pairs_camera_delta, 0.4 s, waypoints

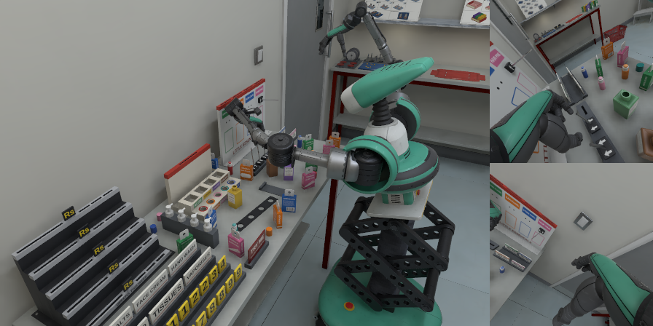R 414 -518 1715, 3 86 51, -85 -24 47, 96, tips 15 -12 123, 21 106 124, 4 106 125, -13 107 122, -28 104 102. L 64 -103 1651, 21 89 40, -55 44 -71, 24, tips 15 -19 124, 15 -74 125, 6 -43 74, -10 -40 66, -21 -39 60. Base. Camera 1675, -3 -86 -51

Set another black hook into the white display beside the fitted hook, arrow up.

R: position x=+0 y=+0 z=+0 | L: position x=+7 y=+49 z=+27 rotation rx=-3.9 ry=+2.8 rz=-4.9 grip=+1 thumb thumb_x=+0 thumb_y=+0 thumb_z=+0 index index_x=+0 index_y=+1 index_z=+0 middle middle_x=+0 middle_y=+0 middle_z=+0 ring ring_x=+0 ring_y=+0 ring_z=+0 little little_x=+0 little_y=+0 little_z=+0 | base forward=+0 left=+0 turn_left=+0.0
